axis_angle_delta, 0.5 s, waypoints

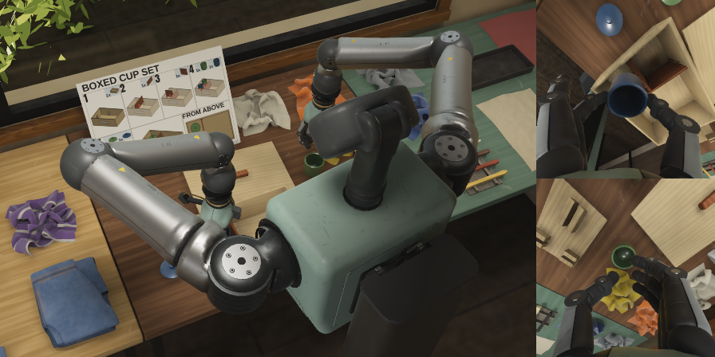R 524 -308 145, 0 1 -100, 80 61 1, 18, tips 0 -19 145, 23 17 147, 0 17 147, -23 17 147. L 381 92 168, 1 -1 -100, 60 -80 1, 51, tips 0 37 145, 23 -81 144, 0 -31 147, -23 -82 144. Base. Camera -416 562 1554, 50 -38 -78, -55 -84 5

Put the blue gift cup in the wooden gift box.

right position: 0.0 0.0 0.0; gripper: 1.8; thumb: 0.0 0.0 0.0; index: 0.0 0.0 0.0; middle: 0.0 0.0 0.0; ring: 0.0 0.0 0.0
left position: -2.2 -1.7 -0.7; rotation: -0.57 0.82 -0.08 0.2; gripper: 3.6; thumb: 0.0 -1.0 -0.2; index: 0.0 0.0 0.0; middle: 0.0 1.4 -0.3; ring: 0.0 0.0 0.0
